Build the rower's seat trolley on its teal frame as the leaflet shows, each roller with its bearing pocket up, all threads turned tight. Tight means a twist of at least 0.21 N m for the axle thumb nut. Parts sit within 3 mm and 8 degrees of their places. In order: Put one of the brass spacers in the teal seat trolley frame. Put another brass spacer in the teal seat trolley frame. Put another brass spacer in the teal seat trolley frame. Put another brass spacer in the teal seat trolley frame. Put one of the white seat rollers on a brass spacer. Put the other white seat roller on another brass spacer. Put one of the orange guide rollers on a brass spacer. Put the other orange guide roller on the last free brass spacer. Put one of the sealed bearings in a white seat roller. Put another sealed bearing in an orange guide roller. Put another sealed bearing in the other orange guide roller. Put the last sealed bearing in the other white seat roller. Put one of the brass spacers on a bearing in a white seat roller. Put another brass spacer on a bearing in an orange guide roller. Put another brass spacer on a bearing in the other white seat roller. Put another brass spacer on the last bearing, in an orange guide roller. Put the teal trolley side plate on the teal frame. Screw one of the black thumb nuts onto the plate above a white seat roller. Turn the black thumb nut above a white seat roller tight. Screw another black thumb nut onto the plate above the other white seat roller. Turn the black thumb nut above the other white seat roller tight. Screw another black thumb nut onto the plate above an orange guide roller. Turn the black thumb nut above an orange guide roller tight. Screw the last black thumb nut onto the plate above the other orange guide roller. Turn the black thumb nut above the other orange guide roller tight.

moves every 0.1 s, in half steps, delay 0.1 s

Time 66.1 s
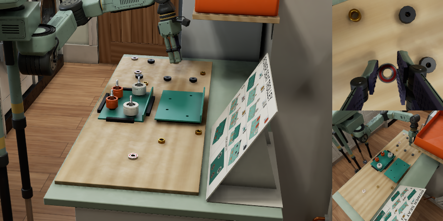C525 R508681753524595480453493412025e405645780

R440478407
R443480411
R442480408
R443480411499502502500
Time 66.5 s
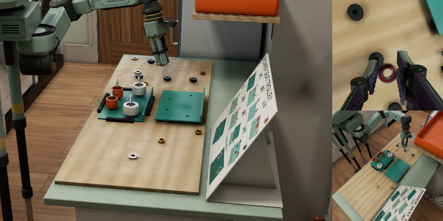C525 R495676733524595480453493412025e399641779

R442480408
R444480409497502501500
R445482412
R451490422
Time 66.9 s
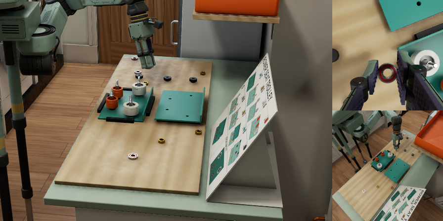C525 R482672713524595479452493413025e397635778

R459498436
R476504460
R491508486
R499506497
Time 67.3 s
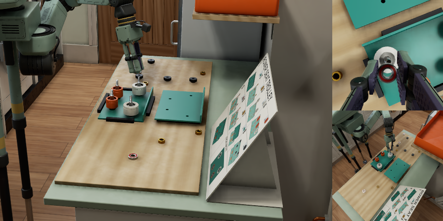C525 R475672702524595479452492413025e397633777

hold
hold
R512504495
R522512489502502501500
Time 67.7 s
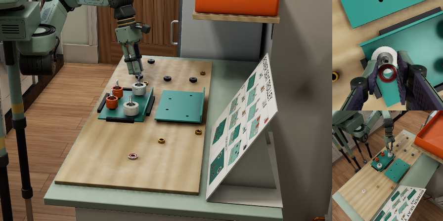C525 R475673702523595478452492413025e398633777

R518520491
R506524497
R500526500
R500526500
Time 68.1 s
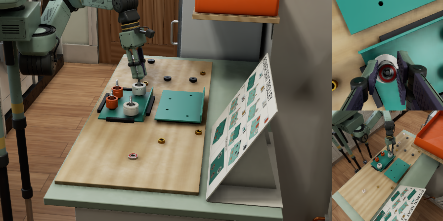C525 R478677700523595479451492413025e401633777

R500524500
R500520500
R500512500
hold
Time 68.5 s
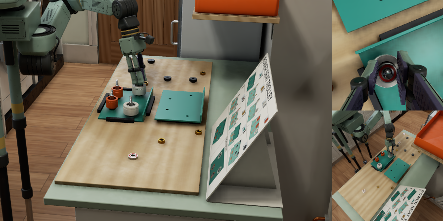C525 R478682700523595479451492413025e401635777

hold
R500500500500500500511
hold
hold
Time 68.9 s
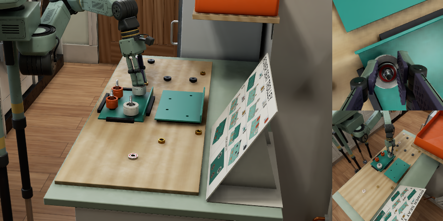C525 R478682700523595479451492413030e401635777

hold
R500496500
R500472500
R500448504500502500508
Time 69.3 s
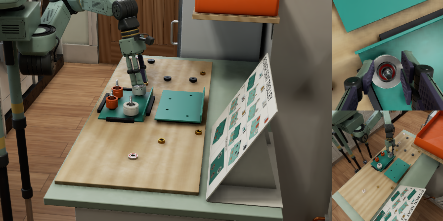C525 R478680700523595479451492413036e401634777

R497444523502514501500
R495456545504528505500
R493482573510542507500
R493506596513554509500
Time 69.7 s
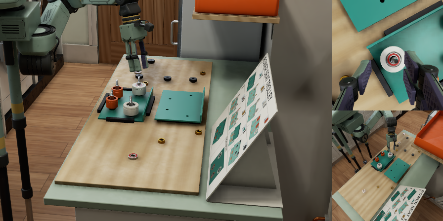C525 R477671710516596478435494424044e400636778

R491524602516560508500
R491534604517562507500e490538511
R491538606518562505500e471504503
R491538604519560503500e460472495
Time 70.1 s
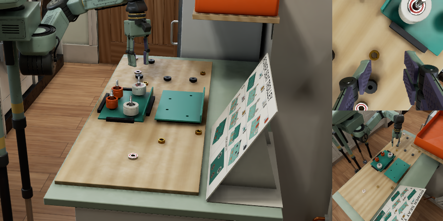C525 R475677732503599485409497459044e396643780

R490536605520562501500e463482497
R492536600519558499500e465490497
R494540588517550498500e469498499
R495540565513538498500e478514502
